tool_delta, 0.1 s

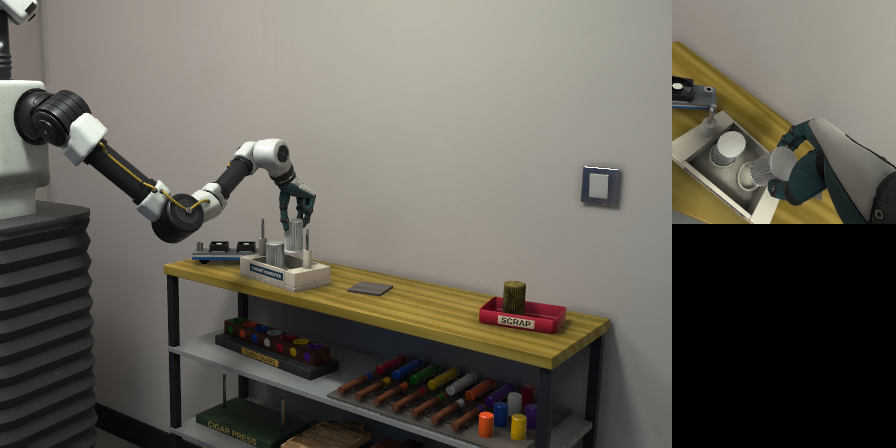R -105 404 2108, -1 100 0, 63 0 78, 43, tips 15 16 124, 24 73 125, 6 73 125, -10 43 56, -22 42 51. Base. Camera 567, 0 19 98, 100 -2 0

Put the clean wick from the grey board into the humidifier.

R501500542499500498485t501515498i499493499m500492498r500500500l500500500 B500500500
